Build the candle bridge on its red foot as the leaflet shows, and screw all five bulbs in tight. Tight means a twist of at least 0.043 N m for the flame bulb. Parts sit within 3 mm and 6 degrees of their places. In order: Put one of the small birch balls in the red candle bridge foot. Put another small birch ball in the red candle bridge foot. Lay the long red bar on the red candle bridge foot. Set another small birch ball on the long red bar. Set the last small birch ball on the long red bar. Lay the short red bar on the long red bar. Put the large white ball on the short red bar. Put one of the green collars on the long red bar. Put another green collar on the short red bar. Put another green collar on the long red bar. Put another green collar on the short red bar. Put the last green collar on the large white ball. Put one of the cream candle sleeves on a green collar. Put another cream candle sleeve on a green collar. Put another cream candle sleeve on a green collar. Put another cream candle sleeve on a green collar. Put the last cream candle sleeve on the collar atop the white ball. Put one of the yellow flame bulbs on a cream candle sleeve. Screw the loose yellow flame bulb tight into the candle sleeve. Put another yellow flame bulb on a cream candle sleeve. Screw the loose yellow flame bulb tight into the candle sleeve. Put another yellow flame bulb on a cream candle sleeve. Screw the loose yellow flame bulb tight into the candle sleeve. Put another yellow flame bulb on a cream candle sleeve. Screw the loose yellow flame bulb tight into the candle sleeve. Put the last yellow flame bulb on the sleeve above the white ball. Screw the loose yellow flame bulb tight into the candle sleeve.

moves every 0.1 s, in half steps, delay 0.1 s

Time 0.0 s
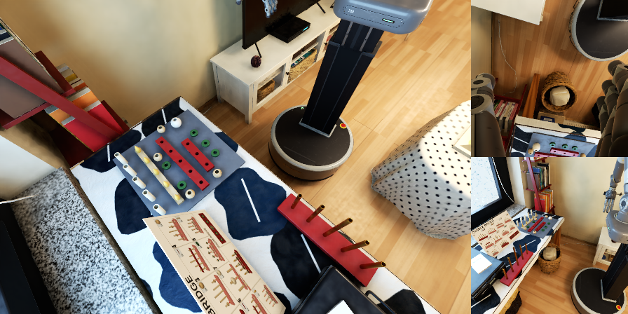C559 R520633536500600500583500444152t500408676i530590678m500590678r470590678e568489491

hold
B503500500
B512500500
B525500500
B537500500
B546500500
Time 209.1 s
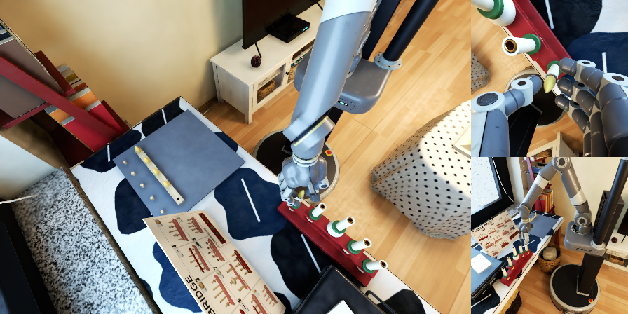C559 R547660312515598486404511474022t500476676i530521678m500522678r470521678e557517383

R498500501484394514500
R498500501484392514500
R500500500485392516500
R500500500485392516500
R500500500484392514500
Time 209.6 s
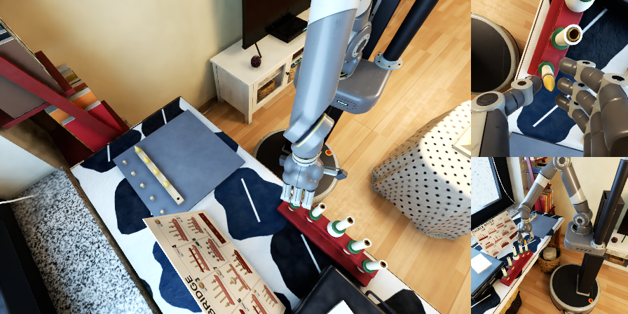C559 R547660312514598486475490404022t500476676i530521678m500522678r470521678e548518387

R498500501484394514500
R498500501485394516500
R500500500485392516500
R500500500484392514500
R500500500484394514500
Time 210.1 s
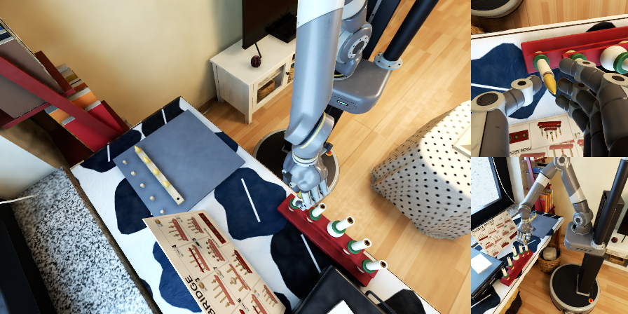C559 R547660312515598486572480433022t500476676i530521678m500522678r470521678e539521391

R500500500483394517500
R499500498483392517500t500505500i500497500m500496500r500496500
R500500500485392516500i500496500m500495500r500495500
R500500500486400514500t500505500i500496500m500495500r500495500
R500500500491434510500t500505500i500496500m500499500r500495500
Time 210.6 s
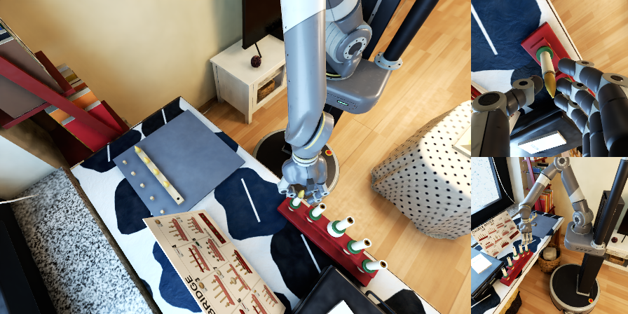C559 R547660312514598486595491531016t500480676i530518678m500519678r470518678e528527396

R499500498495470504500t500501500i500496500r500496500
R500500500498496501500i500496501r500497500
R500500500501516497500t500503499i500501500m500496499r500500499
R500500500510554492500t500506498i500500499m500495499r500499499
R500500500514592486500t500507497
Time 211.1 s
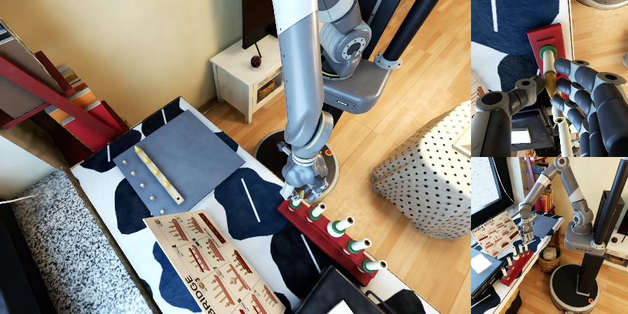C559 R547660312515598486594491533013t500482676i530515678m500519679r470513677e529526395

R501500502515608484500m500495499r500498500
R503500501515610484500t500505498i500499500m500494498
R502500499517608483500r500499500
R502500499517608483500
R502500499515608484500
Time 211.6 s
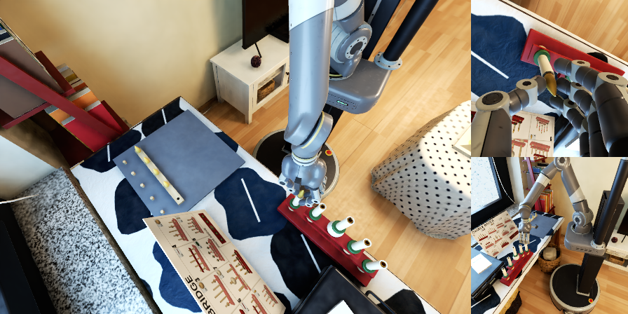C559 R547660313515598486579479443012t500483675i530514677m500519679r470512677e540521391

R502500499516608486500
R501500497517608483500
R501500497517608483500
R501500497515610484500
R504500499515610484500
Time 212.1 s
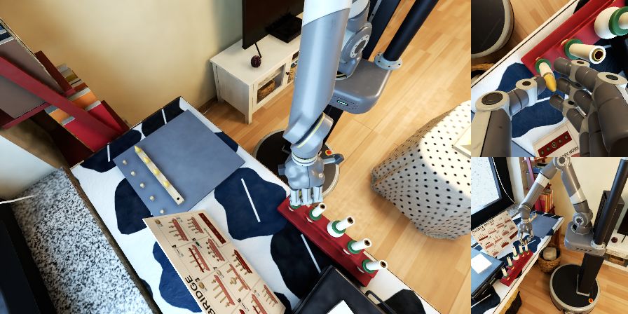C559 R547660313515598486486488402012t500483676i530514677m500518678r470512677e550518386

R503500497515608484500
R501500497517608483500
R501500497517608483500
R500500496516608486500e521498488
R499502498516610486500
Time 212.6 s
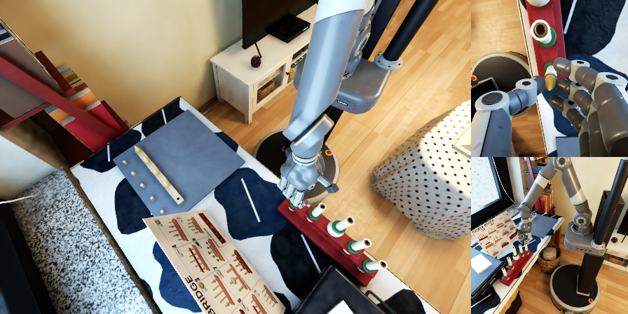C559 R548660312515598485404511474012t500483676i530514677m500518678r470512677e557517382

R497502499517610483500
R497500499517610483500
R497502499518608485500
R497502499516608486500
R497502499516610486500
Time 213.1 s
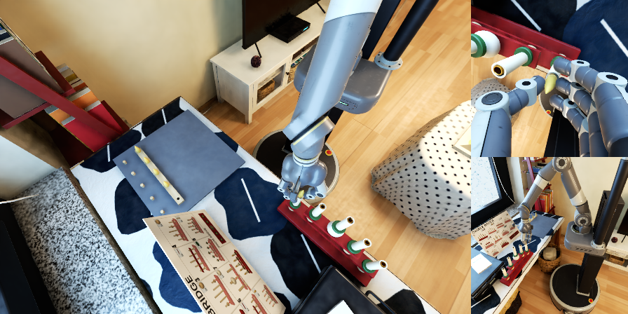C559 R547660312515598485433521572013t500483676i530514677m500519678r470512677e564516379

R498502501517610483500
R499502503517610483500
R501502502517608483500
R501500502516600486500
R498500501510562492500
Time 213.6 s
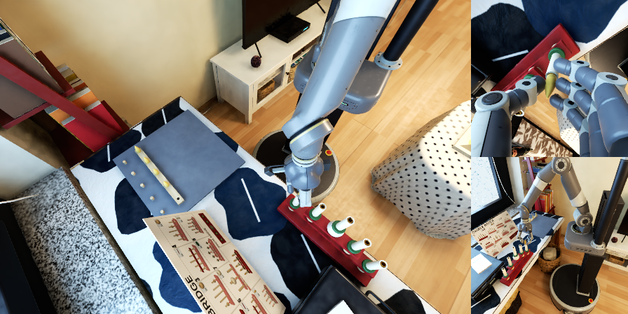C559 R547660312515598486531509595013t500483676i530514677m500519678r470512677e571517375

hold
R501500502500502500500
hold
Rt500504499m500496499
R500500500498494501500t500501500m500499500
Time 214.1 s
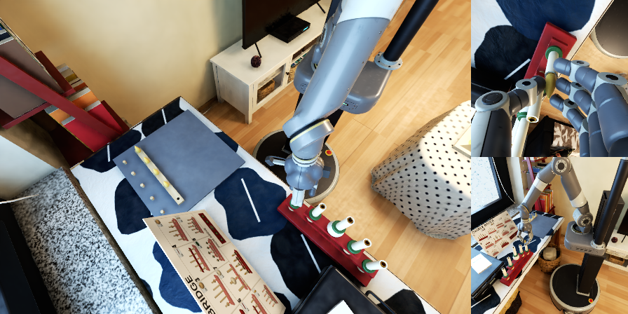C559 R547660312515598485539508592012t500483676i530514677m500519678r470512677e572517375

R500500500497482503500t500499500i500501500m500501500r500501500
R500500500492446507500t500498500i500503500m500502500r500503500
R500500500488410513500t500497500i500504500m500503500r500504500
R500500500485394516500t500496500i500505500m500505500r500505500
R503500501483392517500m500502500e470498517
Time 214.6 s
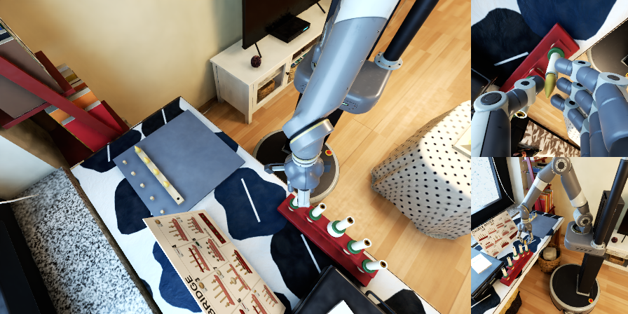C559 R547660312515598486489516598018t500480676i530517677m500521679r470515677e568516377

R501498502482392515500r500505500
R498498501484392514500t500498500i500502501m500499500
R500500500485392516500r500503501
R502500499485392516500r500502501
R500500500484394514500i500501500m500499499
